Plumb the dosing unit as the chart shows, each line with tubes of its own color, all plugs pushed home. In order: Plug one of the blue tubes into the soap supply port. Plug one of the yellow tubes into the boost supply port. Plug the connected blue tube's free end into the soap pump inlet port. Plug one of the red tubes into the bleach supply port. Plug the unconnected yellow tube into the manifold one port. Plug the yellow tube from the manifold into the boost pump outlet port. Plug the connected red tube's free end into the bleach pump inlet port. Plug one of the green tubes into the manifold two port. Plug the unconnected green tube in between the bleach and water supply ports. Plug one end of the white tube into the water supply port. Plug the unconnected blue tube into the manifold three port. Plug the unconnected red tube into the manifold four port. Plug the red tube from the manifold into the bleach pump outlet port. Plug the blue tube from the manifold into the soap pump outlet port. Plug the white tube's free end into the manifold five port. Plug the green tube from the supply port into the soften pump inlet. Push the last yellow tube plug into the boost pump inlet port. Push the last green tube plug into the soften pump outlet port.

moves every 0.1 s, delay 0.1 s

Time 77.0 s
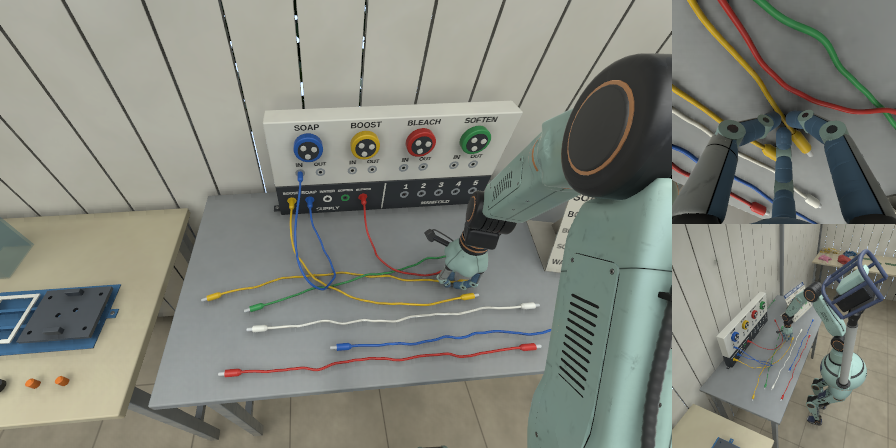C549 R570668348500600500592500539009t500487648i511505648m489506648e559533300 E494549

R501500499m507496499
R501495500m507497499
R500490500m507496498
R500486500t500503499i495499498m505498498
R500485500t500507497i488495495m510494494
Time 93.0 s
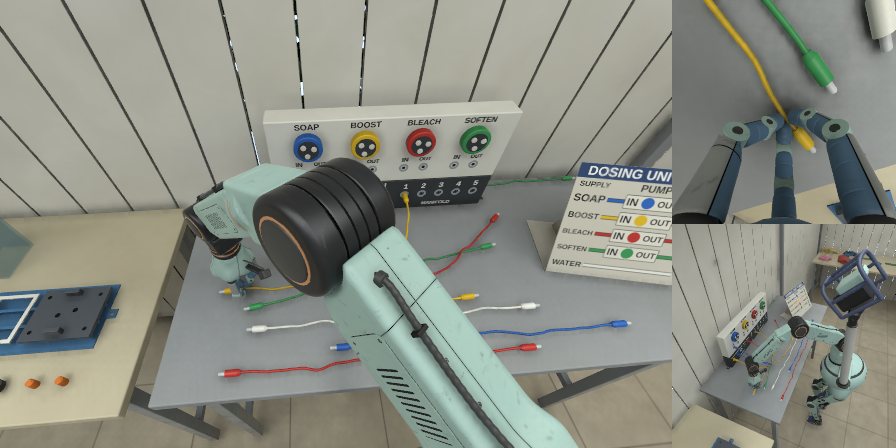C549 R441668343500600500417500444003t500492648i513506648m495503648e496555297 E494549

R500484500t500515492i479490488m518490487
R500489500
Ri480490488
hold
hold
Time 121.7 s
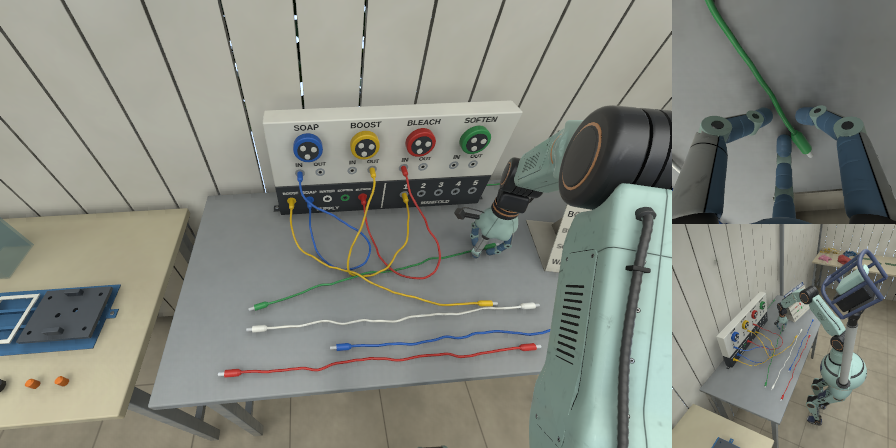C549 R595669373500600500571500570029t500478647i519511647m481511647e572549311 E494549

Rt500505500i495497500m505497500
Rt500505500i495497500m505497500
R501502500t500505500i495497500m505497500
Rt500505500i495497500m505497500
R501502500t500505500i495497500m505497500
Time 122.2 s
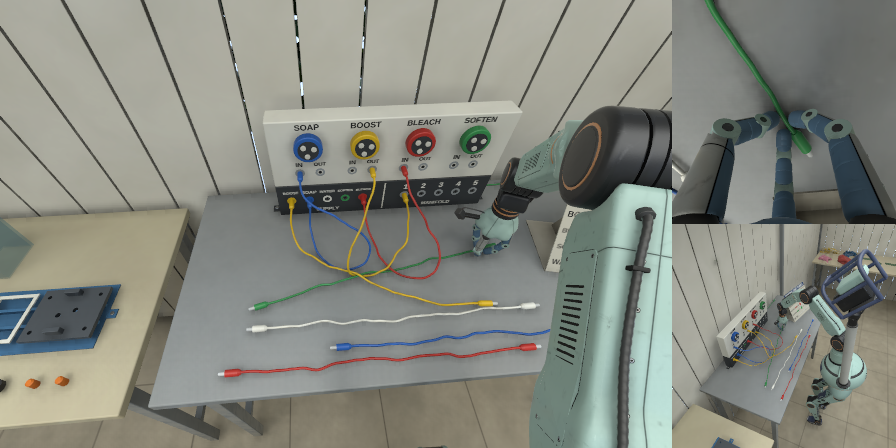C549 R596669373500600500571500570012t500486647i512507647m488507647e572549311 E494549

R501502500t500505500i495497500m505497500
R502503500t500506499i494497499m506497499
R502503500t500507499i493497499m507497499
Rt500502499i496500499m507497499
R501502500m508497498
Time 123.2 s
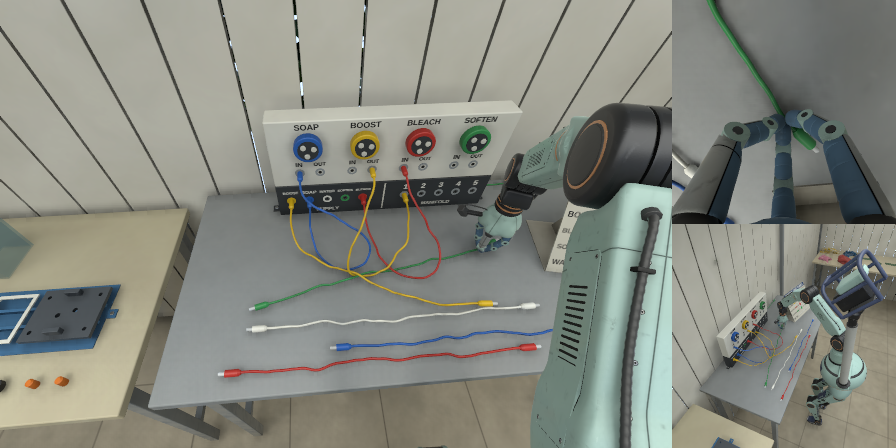C549 R596666373500600500571500570000t500493647i511504648m495502647e572547310 E494549

R500490500
hold
hold
R500500500
R500499500
R500491500
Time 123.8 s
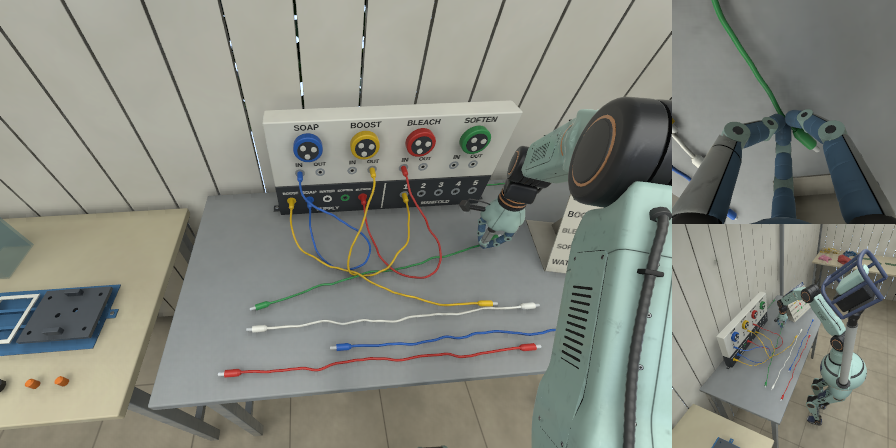C549 R596662373500600500571500570000t500493647i511504648m495502647e572545309 E494549

R499482500
R495471501499497499500
R492462502500493499500
R490458503500488500500
R488457503500484499500
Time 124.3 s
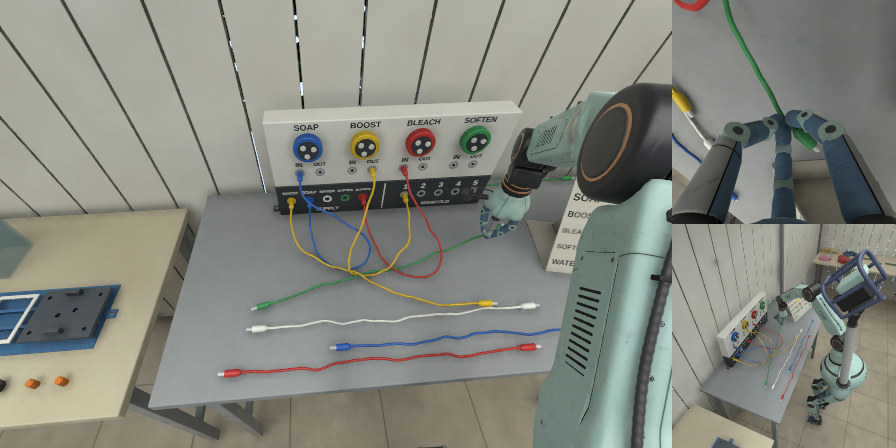C549 R595652374501600500569499573000t500493647i511504648m495502647e569539304 E494549

R487457504500482499500
R487460505500482499500
R487464505500483499500
R485467505500483499500
R481474506500482500500
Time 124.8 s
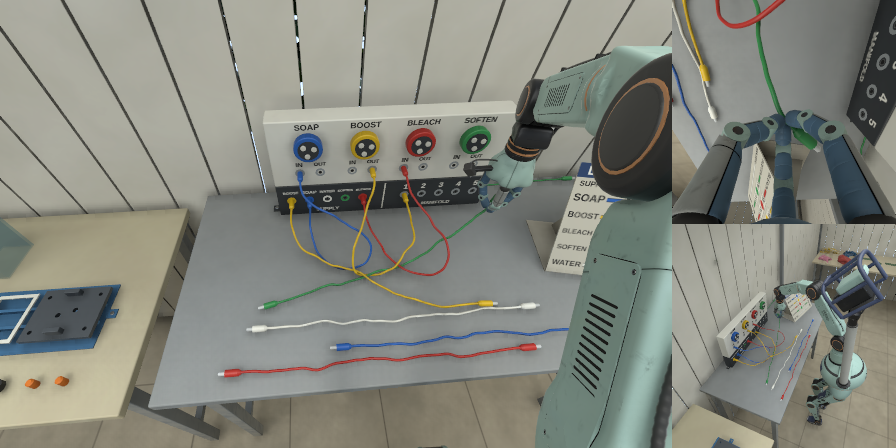C549 R588627376502600502541498591000t500493647i511504648m495502647e564532297 E494549

R477481508501482500500
R475497508501483500500
R476514508501483500500
R479526507501482500500
R482531506501482500500
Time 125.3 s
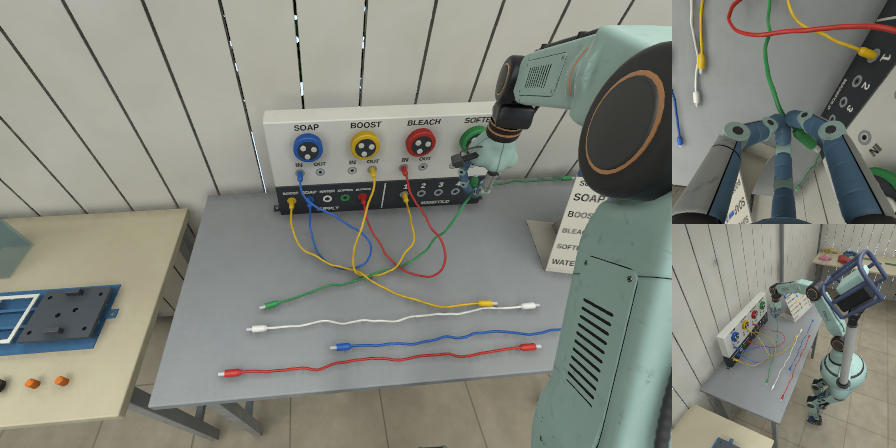C549 R577621380502600504512496599000t500493647i511504648m495502647e559530297 E494549

R484534507501483499500
R486537508501483499500
R486540513501482500500
R487541518501483500500
R490536521501487500500
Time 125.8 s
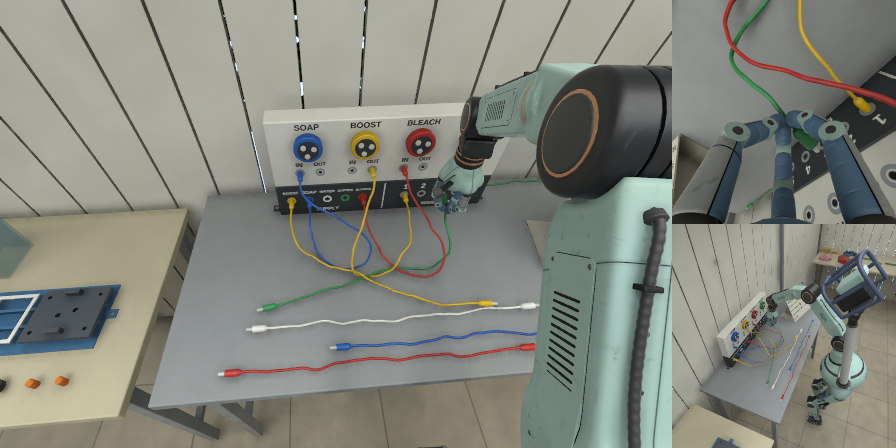C549 R567641384501600506475495597000t500493647i511505648m495502647e557537305 E494549

R493529522501492500500
R496520520501496501500
R498514516
R500508510501500500500
hold
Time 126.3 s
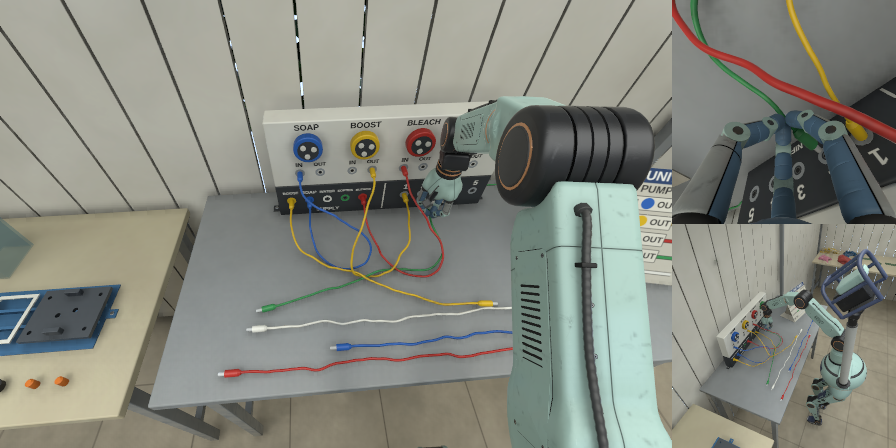C549 R563656395500600506461494592000t500493647i510505648m495502647e556550315 E494549

hold
hold
R500500500
R499501502500501500500
R497501504500503501500
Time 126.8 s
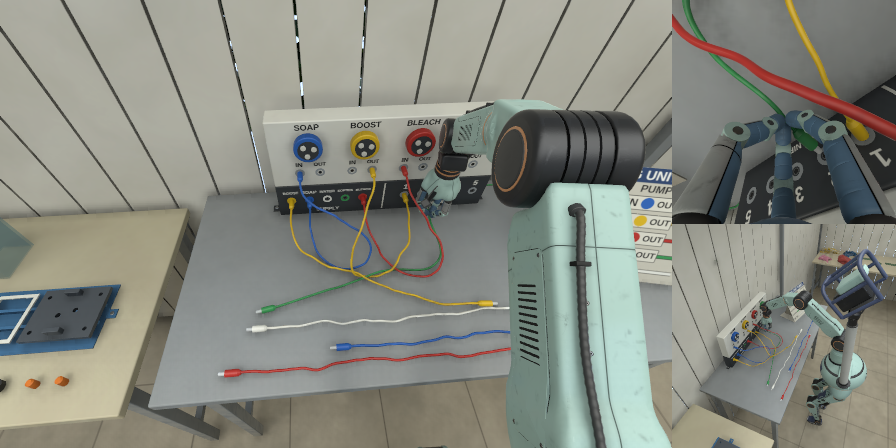C549 R563656396500600507461493592000t500493647i510505648m495502647e556551316 E494549

R497501506500503501500
R498500507500502500500
R499501506
R500501505
R501502504
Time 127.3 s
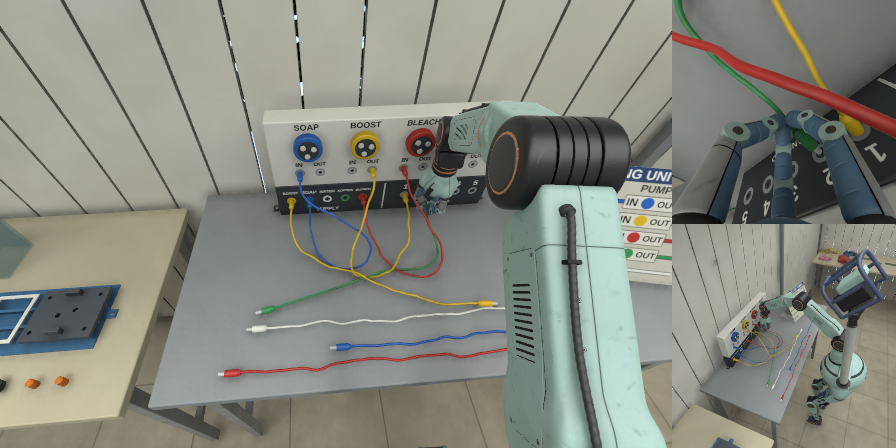C549 R562657399500600507465493593000t500493647i511505648m495502647e556554317 E494549

R501502504
R500502503502502501500
R499499501506504501500
R499497500509505501500
R499496500509505502500
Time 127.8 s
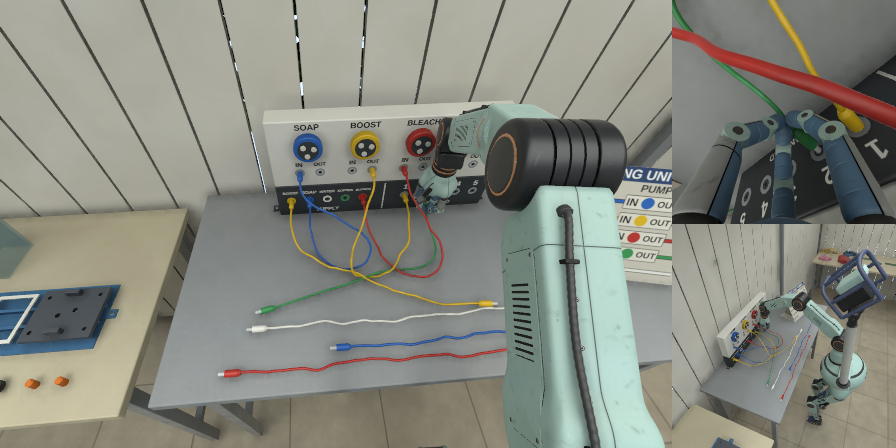C549 R562657401499599511468489594000t500493647i511505648m495502647e556554317 E494549

R499497501507504502500
R499499503
R499500505
R499500506
R500500505
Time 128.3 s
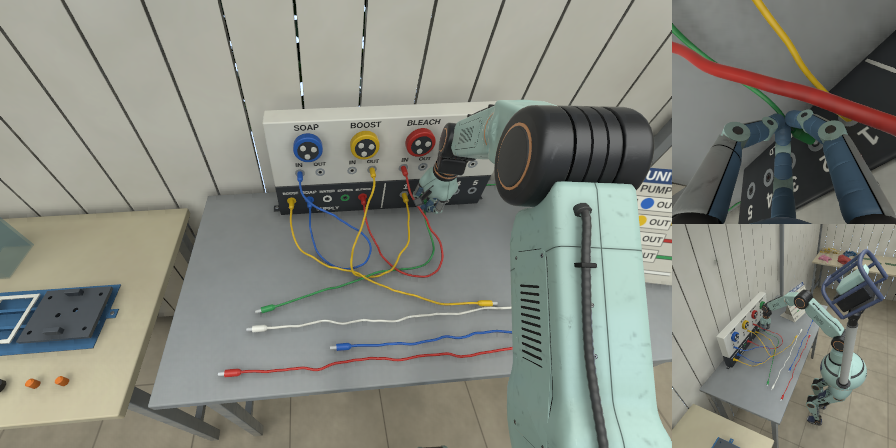C549 R562656402498598520473480594000t500493647i511504648m495502646e556550315 E494549

R500500504
hold
hold
R499500504
R499500507t500520487i472486479m524488481
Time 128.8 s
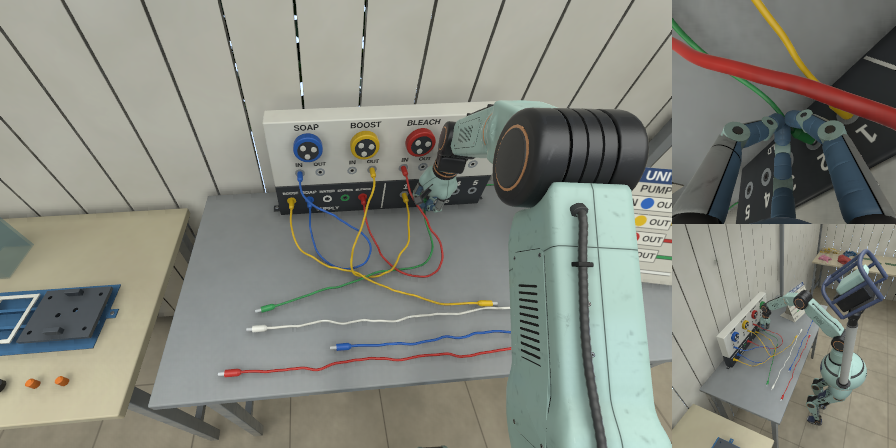C549 R562656403498598520473480594000t500492647i510504648m495501646e556550315 E494549

R499500508t500524485i468484475m527486477
R499500509t500525484i468484474m527487477
R499500510
R499499511t500526483
R499499510i471488476
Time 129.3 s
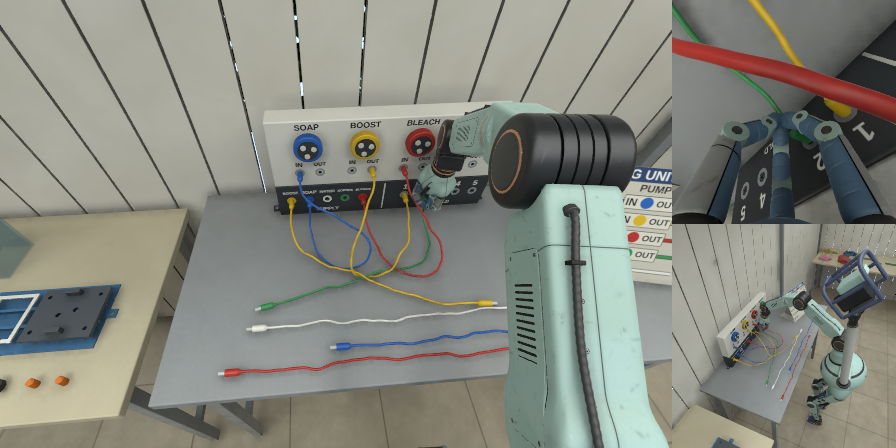C549 R562657405498598520473480594000t500491648i507500646m495499645e556553317 E494549

R499499509
R499499508
R499500507
R500500503
R500499499
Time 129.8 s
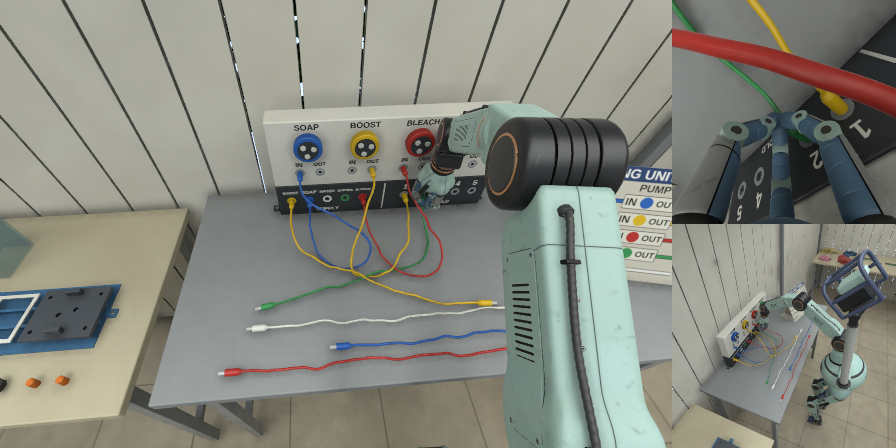C549 R561656407498598519473481594000t500490648i507499646m495498645e556554318 E494549

R500499495
R501500493
R501500495
hold
Rm527487477
